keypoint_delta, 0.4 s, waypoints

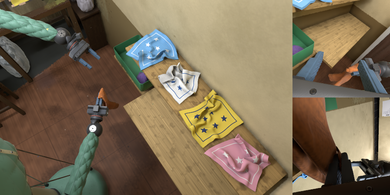R -287 1106 552, 9 -11 99, -99 3 10, 4. L -304 951 678, 75 47 -46, -44 -15 -88, 70. Base. Camera 2079, -2 90 43, 100 2 0

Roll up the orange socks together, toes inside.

R500514500493496501506512501 L500500500 B500500500
